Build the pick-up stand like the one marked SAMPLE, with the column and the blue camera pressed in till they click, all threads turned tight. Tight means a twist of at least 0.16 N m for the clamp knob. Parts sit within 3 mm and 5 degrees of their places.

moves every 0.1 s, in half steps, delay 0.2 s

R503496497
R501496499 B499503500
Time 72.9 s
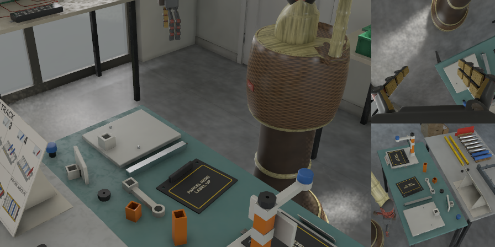C533 R486685703501600500527500404132e554538684

B495510500
B490520500
B485530500
B481539500
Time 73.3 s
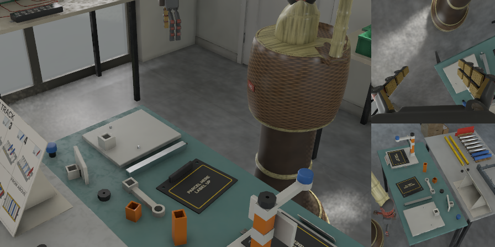C533 R488685700501600499527499404132e557538681

B478545500
B475550500
B474552500
B474552500
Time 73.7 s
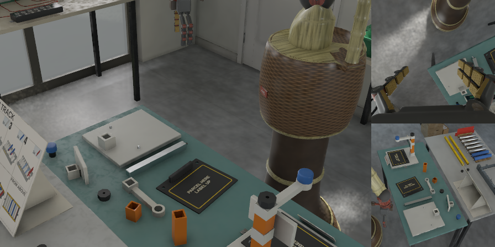C533 R501685685501600500527500404132e570538667

B476549500
B478544500
B482538500
B486529500
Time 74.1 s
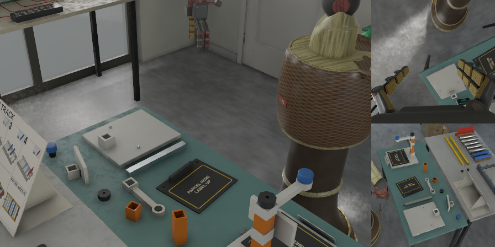C533 R516685669501600500527500404132e584538651

B491519500
B496508500
hold
hold
